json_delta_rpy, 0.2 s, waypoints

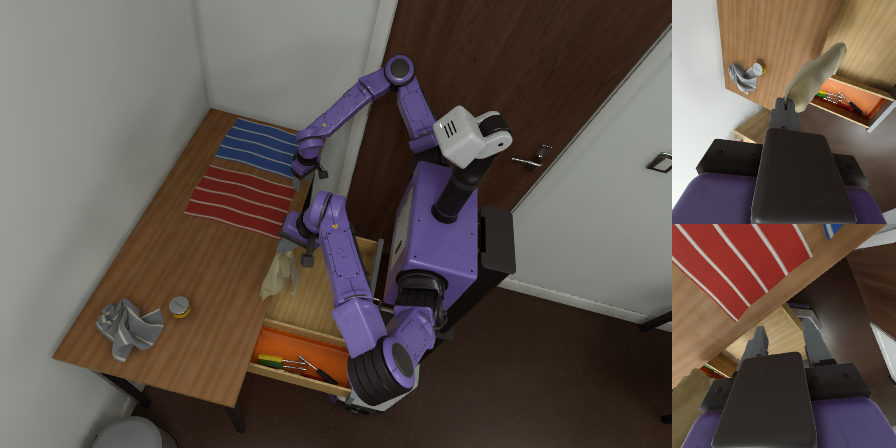R 459 -243 284, 5 0 -100, -47 -88 -2, 51. L 419 154 505, 43 0 -90, -90 -2 -43, 2. Base. Camera 302 655 1365, 0 -58 -82, -97 -20 14

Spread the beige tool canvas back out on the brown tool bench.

{"right": {"position": {"x": 2.5, "y": 25.7, "z": 3.8}, "rotation": {"roll": -0.1, "pitch": -6.8, "yaw": 6.1}}, "left": {"position": {"x": 9.8, "y": -1.8, "z": 13.5}, "rotation": {"roll": -1.9, "pitch": -0.7, "yaw": 3.1}, "grip": 0.03}, "base": {"forward": -0.1, "left": 0.0, "turn_left": 0.0}}
